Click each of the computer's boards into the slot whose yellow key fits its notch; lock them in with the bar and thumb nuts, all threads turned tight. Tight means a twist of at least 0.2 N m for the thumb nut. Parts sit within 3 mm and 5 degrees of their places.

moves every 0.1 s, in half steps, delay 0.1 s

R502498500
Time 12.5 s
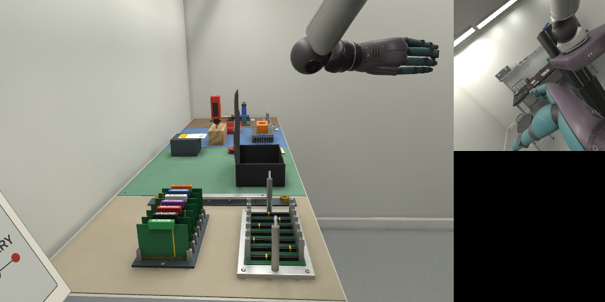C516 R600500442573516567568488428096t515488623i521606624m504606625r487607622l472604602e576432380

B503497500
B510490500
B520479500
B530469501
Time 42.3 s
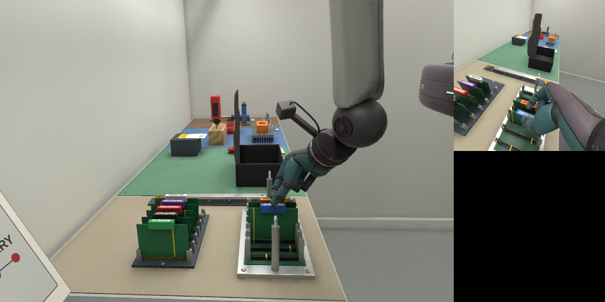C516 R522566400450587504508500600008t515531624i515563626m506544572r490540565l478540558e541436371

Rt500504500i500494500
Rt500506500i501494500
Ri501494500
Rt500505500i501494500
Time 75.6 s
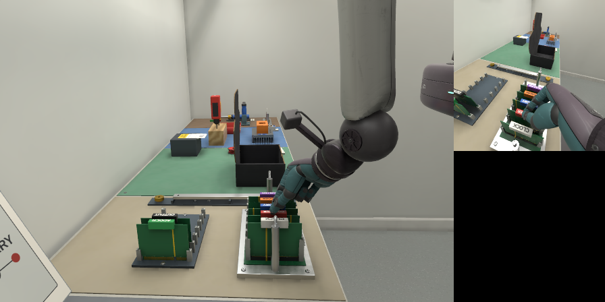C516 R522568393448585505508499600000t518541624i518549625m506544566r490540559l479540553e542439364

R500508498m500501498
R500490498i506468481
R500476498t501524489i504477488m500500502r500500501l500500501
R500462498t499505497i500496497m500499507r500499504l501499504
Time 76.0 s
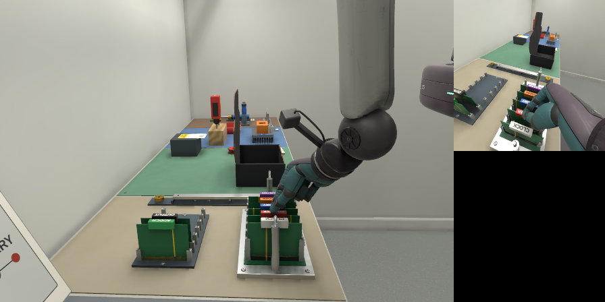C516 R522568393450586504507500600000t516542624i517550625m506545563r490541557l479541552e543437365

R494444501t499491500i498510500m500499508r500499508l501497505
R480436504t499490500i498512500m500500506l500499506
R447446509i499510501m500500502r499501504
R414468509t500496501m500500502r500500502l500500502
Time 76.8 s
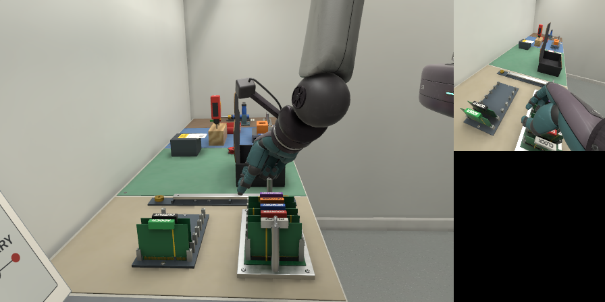C516 R498557394450587504508500600007t515532624i516562626m506544574r490540566l479539559e544429375

R382508513
R384512513
R390518512
R402528511
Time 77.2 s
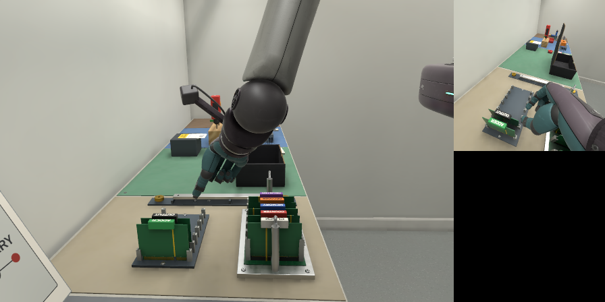C516 R477559396450587504508500600007t515532624i516562626m506544574r490540566l479539559e539437379

R432536507
R464538505
R488526502
R498512502
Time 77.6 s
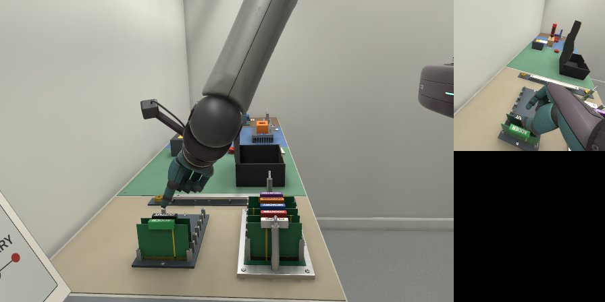C516 R468566397450587504508500600007t515532624i516562626m506544574r490540566l479539559e534445381

hold
hold
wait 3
R503510495e498512488
R502520489
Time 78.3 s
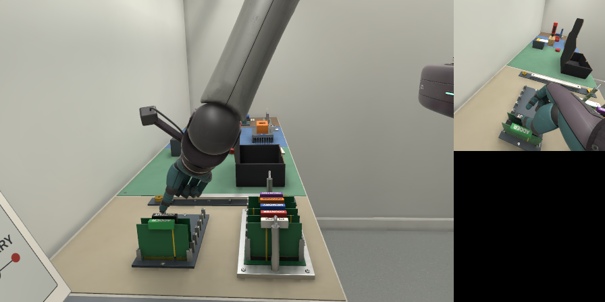C516 R468566397450587504507500600007t515532624i516562626m506544574r490540566l479539559e534446380

R502530489
R501528496
R502520502
hold
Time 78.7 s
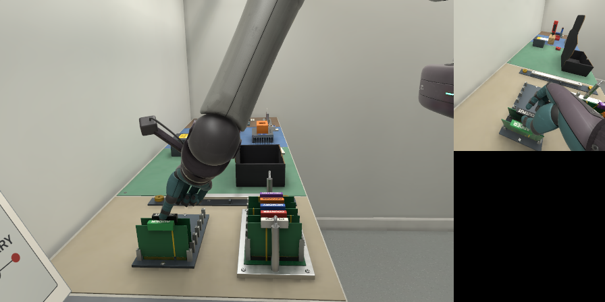C516 R468571396450587504508500600006t515532624i516562626m506544574r490540566l479539559e533450378

Rt500499500
Rt500504500i500494500
hold
R502500502t500504500i501493500
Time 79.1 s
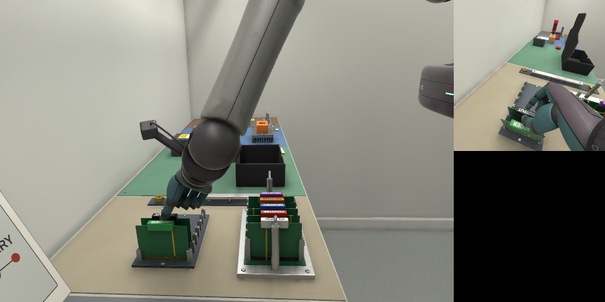C516 R468572396450587504507500600003t515534624i516560626m506544574r490540566l479539559e533450378

Rt500502500i501496499
Rt500506498i501492497m500500499r500500499l500500499
Rt501511496i502488495m500500497r500500497l501500497
R502496502t501512496
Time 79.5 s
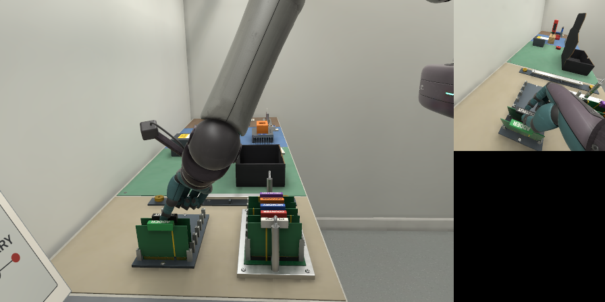C516 R468572396450587504508500600001t515535625i516558626m506544573r490540565l479539559e533451378

R502482502m500500497r500500497l501501497
R502462502m500500497r500500497l501500497
R502442502m500500497r500500497l500500498
R502428502m500500497r500500497l500500498
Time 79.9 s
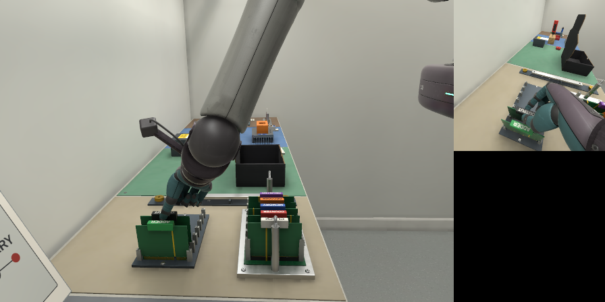C516 R468567396450586504508500600000t515535624i516558626m506544569r491540561l479539555e534446379

R502408502
R507394505498502500500m500500497r500501497l500501498
R537406521
R569432541m500500497
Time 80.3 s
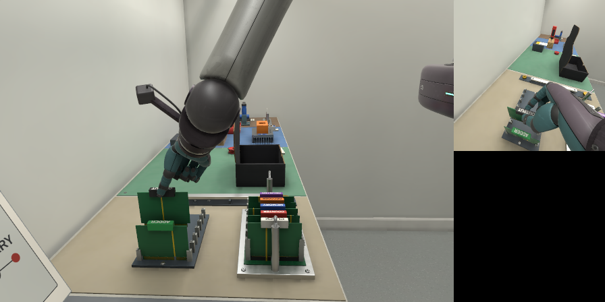C516 R469551396450586503508501600000t515535624i516558626m506544566r491540558l479540552e540433382

R597464558498502500500m500500497r499501499l500501499
R607484566e536446509
R614496569
R614500569500502498500m500501500r500502499l500501499
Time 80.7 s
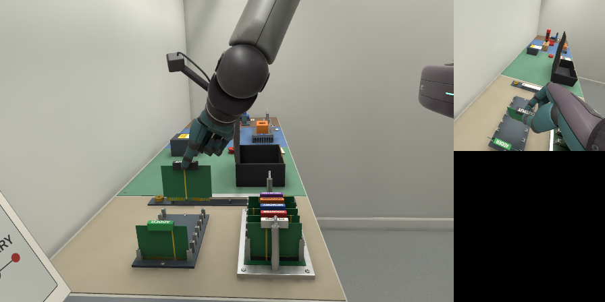C516 R486546407449586503509502600001t515535624i516558626m506544563r490541557l478541551e547423385

R616500569
R614498571500504498500
R616500569498502500500
R614500569498502500500
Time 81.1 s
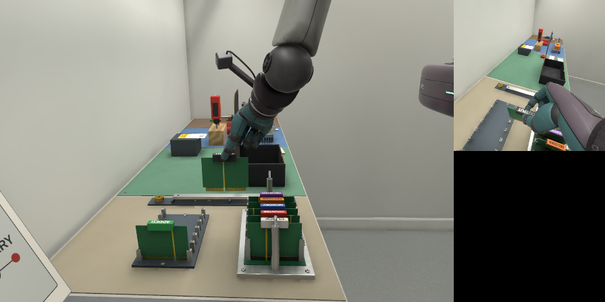C516 R503546417450587504510502599001t515535624i516558626m507545563r490543556l478542551e551417388

R609504564498502500500
R597512558
R569534541
R542554526
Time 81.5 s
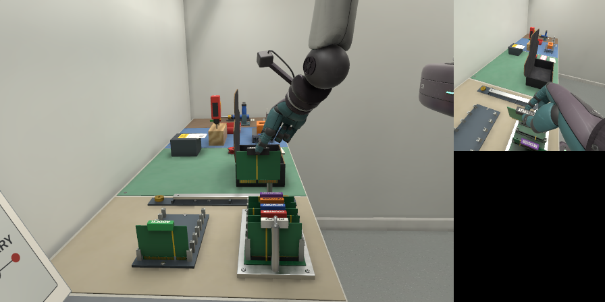C516 R521548428450587503511503599001t515535624i516558626m507545563r490543556l478542551e551418394

R518562511
R507556505
R504536501
hold
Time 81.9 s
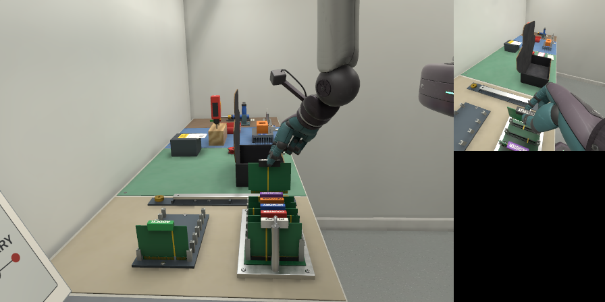C516 R524558430450587503511503599001t515535624i516558626m507545563r490543556l478542551e543427397

hold
hold
Rt502511496
hold
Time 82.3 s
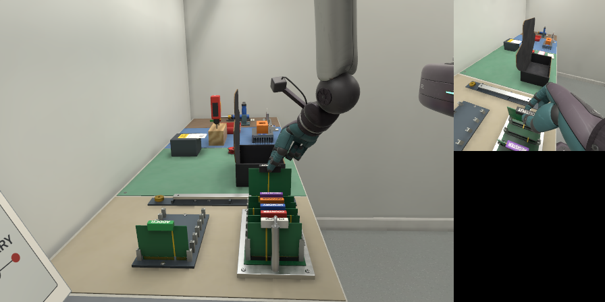C516 R524559430450587503511503599001t515535624i516558626m507545563r490543556l478542551e543428397

hold
R502500502498500500500
R503504504496500499500
R503508505494500499500
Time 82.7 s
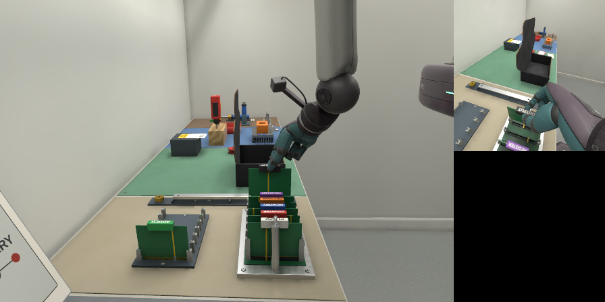C516 R524559430450587502511503599001t516536624i516558626m507545563r490543556l478542551e543428397

R503510504
R502512502
R502512502
R502512502
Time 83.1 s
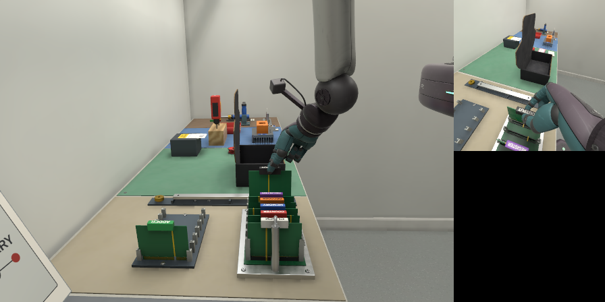C516 R524561430450587501511505599001t516536624i516558626m507545563r490543556l478542551e542430399

R502512502
R504510499
hold
R504498501500500500500
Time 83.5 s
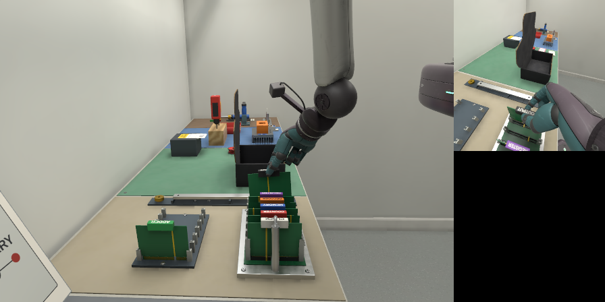C516 R524562430450587501511505599001t518535624i517557625m507545563r490543556l478542551e541431399

hold
hold
hold
R504500499
